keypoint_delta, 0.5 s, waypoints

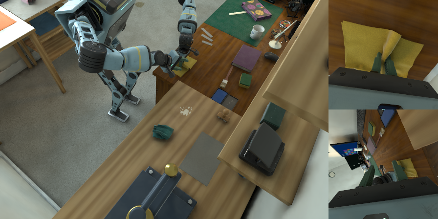R 138 866 834, 71 58 40, -51 82 -28, 50. L 164 1074 1038, 0 100 1, -59 0 -81, 12. Base. Camera 1827, 4 85 53, 100 -4 0

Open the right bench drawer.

R500500500 L497493503505500506496500494
